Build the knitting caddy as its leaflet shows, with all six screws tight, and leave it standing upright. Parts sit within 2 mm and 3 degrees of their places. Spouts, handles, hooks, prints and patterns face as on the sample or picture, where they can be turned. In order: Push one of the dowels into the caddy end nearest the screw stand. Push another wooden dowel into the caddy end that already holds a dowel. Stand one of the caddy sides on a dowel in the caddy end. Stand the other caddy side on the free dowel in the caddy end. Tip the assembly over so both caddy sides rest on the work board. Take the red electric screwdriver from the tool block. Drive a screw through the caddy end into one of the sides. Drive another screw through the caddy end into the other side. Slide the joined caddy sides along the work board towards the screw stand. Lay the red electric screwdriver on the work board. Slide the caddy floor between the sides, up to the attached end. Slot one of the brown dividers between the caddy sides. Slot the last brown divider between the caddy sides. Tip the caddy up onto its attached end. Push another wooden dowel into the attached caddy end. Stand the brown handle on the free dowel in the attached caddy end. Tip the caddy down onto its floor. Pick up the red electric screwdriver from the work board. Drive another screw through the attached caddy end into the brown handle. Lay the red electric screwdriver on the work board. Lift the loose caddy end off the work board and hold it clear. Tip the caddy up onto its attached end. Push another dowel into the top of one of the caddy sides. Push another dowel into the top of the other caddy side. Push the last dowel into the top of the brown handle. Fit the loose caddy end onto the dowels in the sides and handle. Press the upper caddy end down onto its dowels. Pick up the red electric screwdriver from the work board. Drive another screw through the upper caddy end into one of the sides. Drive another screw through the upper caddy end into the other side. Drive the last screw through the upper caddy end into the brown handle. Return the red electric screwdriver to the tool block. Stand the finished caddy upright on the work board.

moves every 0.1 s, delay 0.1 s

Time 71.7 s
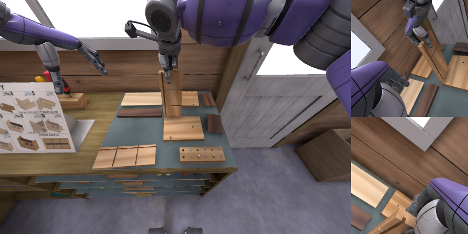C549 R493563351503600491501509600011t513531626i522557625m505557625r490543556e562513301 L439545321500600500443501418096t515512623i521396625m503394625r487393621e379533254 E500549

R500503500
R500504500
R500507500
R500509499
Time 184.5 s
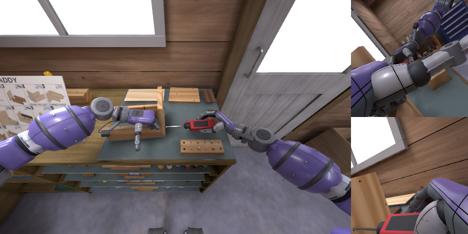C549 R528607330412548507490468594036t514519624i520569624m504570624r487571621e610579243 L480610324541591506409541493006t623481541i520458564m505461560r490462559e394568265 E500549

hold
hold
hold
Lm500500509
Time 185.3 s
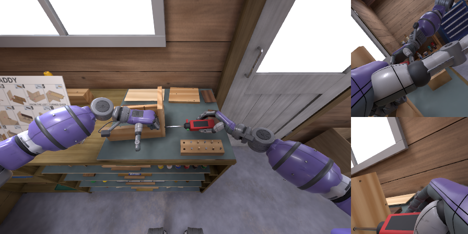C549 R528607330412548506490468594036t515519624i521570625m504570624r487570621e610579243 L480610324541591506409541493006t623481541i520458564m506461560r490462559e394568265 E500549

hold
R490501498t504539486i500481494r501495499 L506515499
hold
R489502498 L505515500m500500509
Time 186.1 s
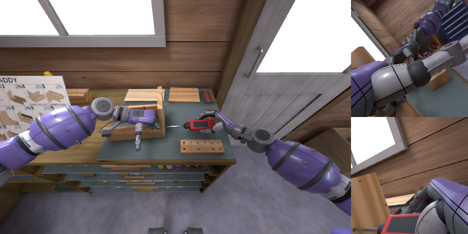C549 R527607331412548508491468594036t509518624i521568624m504570624r488572621e610579243 L481610324542591506409542493005t623481541i520458564m506463559r490462559e394568266 E500549

R490502497
R489502497
Lm500498507
hold
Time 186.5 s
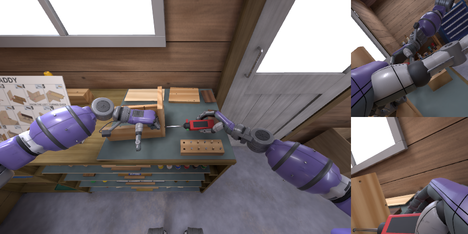C549 R527607331412548508491468594036t509518624i521568624m504570624r487572621e610579243 L481610324542591506410542493006t623481541i520458564m506462559r490462559e394568266 E500549

R489503497 Lm499498507
hold
R489502497
hold
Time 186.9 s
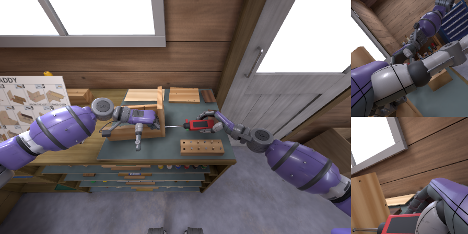C549 R527607331412548508491468594036t508518624i521568624m504570624r487572621e610579243 L481610324542591506410542493006t623481541i520458564m505462559r490462559e394568265 E500549

R489502497 Lm500499507
Lm501499507
Lm501499508
Lm502499508
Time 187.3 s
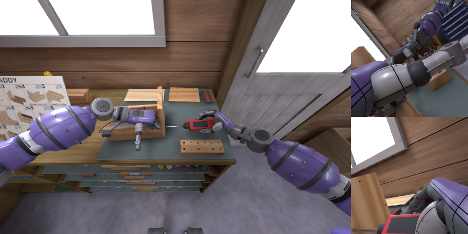C549 R527607331412548508491468594036t508518624i521568624m504570624r487572621e610579243 L481610324542591506410542493006t623481541i520458564m505462559r490462559e394568266 E500549

hold
hold
Lm501499508
Lm500499508
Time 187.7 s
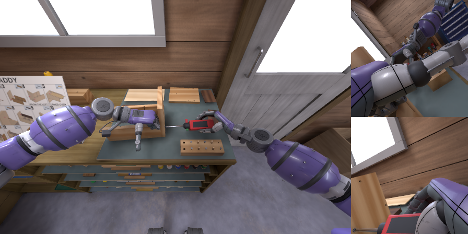C549 R527607331412548508491468594036t508518624i521568624m504570624r487572621e610579243 L481610324542591506410542493006t623481541i520458564m506462559r490462559e395568266 E500549

hold
Lm499499508
hold
Lm499499508
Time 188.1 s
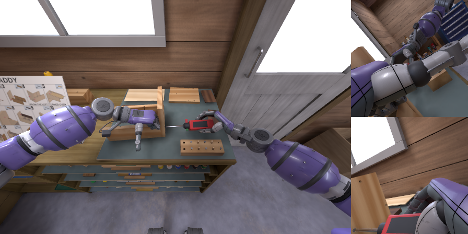C549 R527607331412548508491468594036t508518624i521568624m504570624r487572621e610579243 L481610324542591506410542493006t623481541i520458564m506462559r490462559e395568266 E500549

hold
Lm499499507
hold
Lm499498507
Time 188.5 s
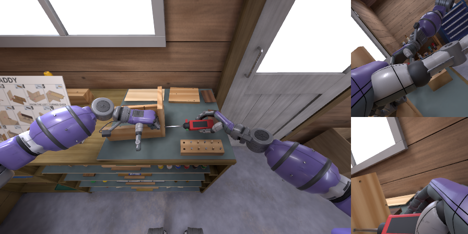C549 R527607331412548508491468594036t508518624i521568624m504570624r487572621e610579243 L481610324542591506410542493006t623481541i520458564m505462559r490462559e394568266 E500549

hold
Lm500498507
hold
Lm501498507
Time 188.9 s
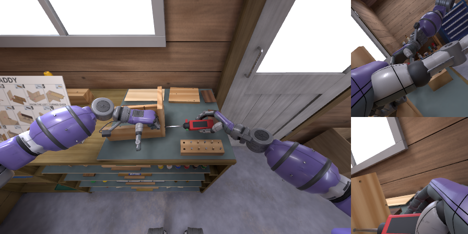C549 R527607331412548508491468594036t508518624i521568624m504570624r487572621e610579243 L481610325542591506410542493006t623481541i520458564m505462559r490462559e395568265 E500549

Lm502498507
hold
Lm502499507
R492502497
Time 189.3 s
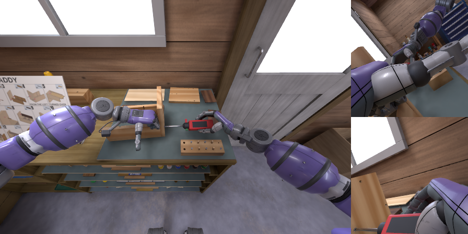C549 R526607331412547508491468594036t509518624i521568624m504570624r487572621e610579243 L481610325542590506410543493006t623481541i520458564m506462559r490462559e395568265 E500549

Lm500499507
Lm498499507
R492502497 Lm497499507
Rt507540487r501496500 L507515497m497498507r501501499
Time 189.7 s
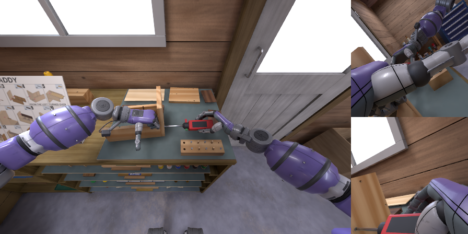C549 R526607330412547508491468594036t510518624i521568624m504570624r487572621e610579243 L481610325542590506410543493005t623481541i520458564m506463559r490462559e395568265 E500549

R491502496 Lm497498507
R490502496 L508515497m498498506
R489502495t510540487r500495499 L509515497m499497506
R488502495 L509515497m501497505r499499501
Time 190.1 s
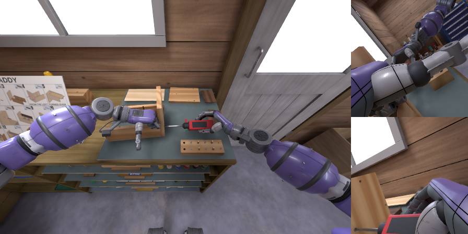C549 R526607331412548509492468594036t507518624i521567623m504570624r488572621e610579243 L481610325542590506410543492005t623481541i520458564m503463558r491463558e395568265 E500549

L510515497m503497505
R488503495 Lm504497505
Lr500499502
Lm503497505r500499503
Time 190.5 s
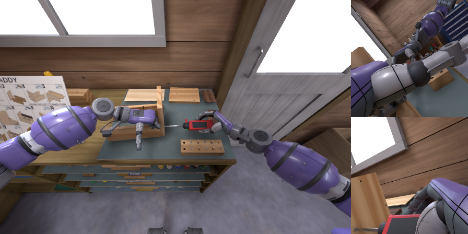C549 R526607331413548509492467594036t506517624i521567623m504570623r487572621e610579243 L481610325543590506410543492005t623481541i520458564m507463557r490463558e395569265 E500549

Lm501497505r500498504
R487503495 Lm499497505
Lm497498505r499497505
Lm496498506
Lm496498506
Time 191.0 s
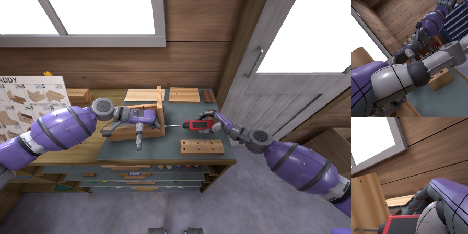C549 R526606331413548510492467594036t506517624i521567623m504570623r487573621e610579243 L481610325543590507410544492006t623481541i520458564m506462557r490462558e395569265 E500549

Lm497498506
Rt512541487i500485496r500496500 Lm499499506r500499503
Lm502499506r500500502
Lm504498506r501501500
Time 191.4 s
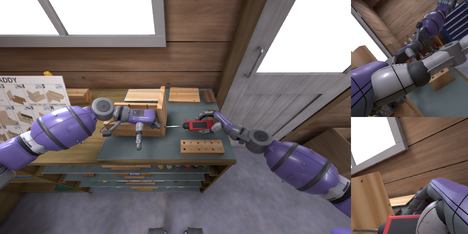C549 R526606330413548509492467594035t505518624i521566623m504570623r487573621e610579243 L481610325543590506410543492005t623481541i520458564m502463558r490461560e395569265 E500549

Lr501501498
Lm504497505r501501497
Lm503496505r501501496
Lm502496505r500500498
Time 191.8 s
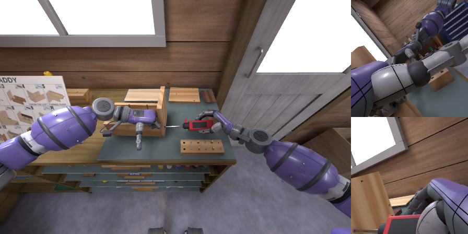C549 R526606330412547509492467594035t505518624i521566623m504570623r487573621e609579243 L482610325543590506410543492005t623481541i520458564m507464556r491463558e395569266 E500549

Lm500496505r499499501
L509515498m497497505
R487503495 L509514499m496498505
R486503494 L509514499m496499506r500500501
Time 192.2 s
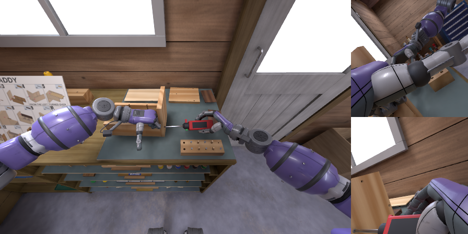C549 R526606331412547509492467594035t504518623i521566623m504570623r487574621e610579243 L482610325543590506410543493005t623481541i520458564m507462555r490462558e395569266 E500549

L510514500m496499506r500500502
R485504494 L510514500m498500507r500499503
Lm501499507r500498504
L510514499m504499506r501497505
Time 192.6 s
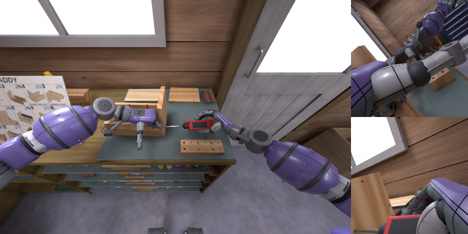C549 R526606331413548510493467594035t503518623i521566623m504571623r487574621e610579243 L482610326543590506410543492004t623481541i520458564m502464555r490463557e396569266 E500549

Lm504497505
R500500502500500500500 L500501502500500500500m503497505
Lm501498503r500498504
hold
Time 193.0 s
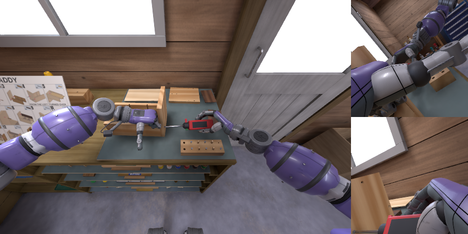C549 R526606331413547512494465594036t507518624i522568624m504571624r487574622e609580242 L481610325544589508411545491005t623481541i520458564m507463558r491461561e395569264 E500549

R497501498t510539487i499483495m500489497r501494499
hold
hold
L502503499r500499502
R498502499 L502504499
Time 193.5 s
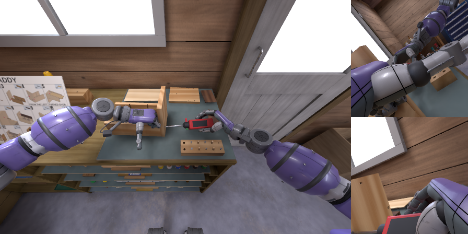C549 R526606331413547511493465594035t506518624i521567624m504571624r488574622e609580242 L481610326544590507411544492005t623481541i520458564m506463557r491461561e395569265 E500549

L501506500r500498503
R499501499 L501508500
L501509499
R499502500t508539487i499482495 L501510499
Lr500498503
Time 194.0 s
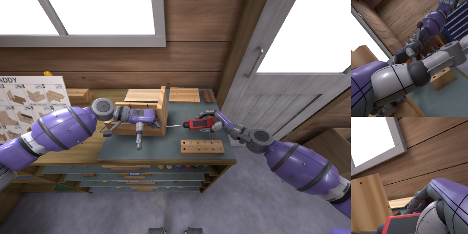C549 R527606331413547511493466594036t507519624i521568624m504571624r488574622e609580242 L481610326544589508411545492006t623481541i520458564m506462557r491461561e395569265 E500549

hold
L501510499
hold
Lr500498503
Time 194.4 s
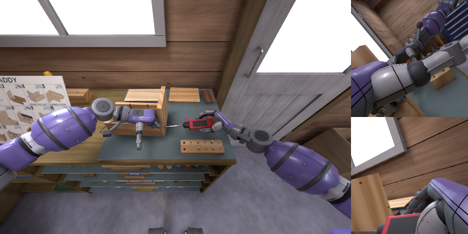C549 R527606331412547511493466594036t507519624i521568625m504571624r488574622e609580242 L481610326544590508411544492006t623481541i520458564m506462558r492460562e395569265 E500549

Rt506539487i499482494
hold
hold
R500501500 L501508499r499498503
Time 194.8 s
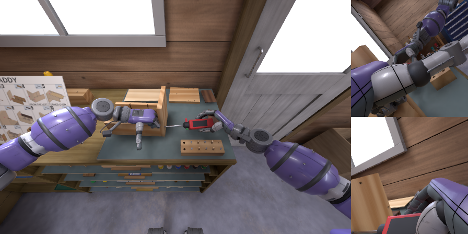C549 R527606331412547511493466594035t506519624i521568624m504571624r488574622e609580242 L481610326544590508411544492006t623481541i520458564m506462558r492460562e395569265 E500549

R501501499 L500506499
R503501499499500500500 L500503499498502501500
R504500498498501499500 L499501498498504502500r500498503
R503500495497503499500t505538487m501488496 L497500497498508502500r500498503
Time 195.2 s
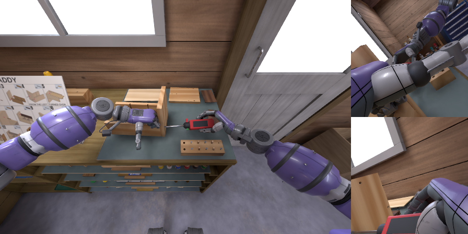C549 R528606330412547511494468594035t506519624i521568624m504571625r488573622e610579241 L480610325543590505410543493006t623481541i520458564m506462558r492459564e395569265 E500549

R503500493495505499500 L497501496498510503500
R501500490493506500500 L498504496498509503500r499498502
R500499490493507500500 L499507496498507502500
R500500491494506500500 L499511497499505501500
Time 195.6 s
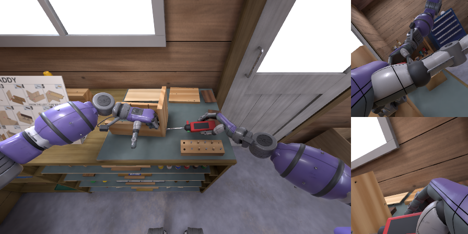C549 R528606327414549514502476597035t505519624i521568624m504571625r488574622e616569243 L479610324541591499409541503006t623481541i520458564m506462559r491457566e397569268 E500549

R501500494496504499500 L500514498m500500499r500498502
R501500497498502500500 L500515498499501502500r500498503
Rt505538488 L500516497
R499501501
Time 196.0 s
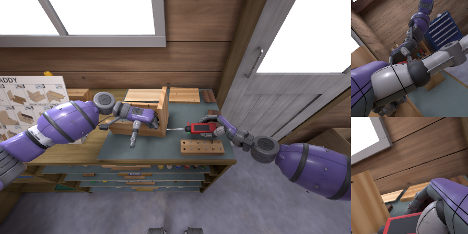C549 R528606325415550516506480598035t505519623i521568624m504571625r488574622e618565245 L479610325541591499409541504006t623481541i520458564m506461559r492457566e398569269 E500549

Lm500501499r499498502
Lr499498503
hold
Lr499498503
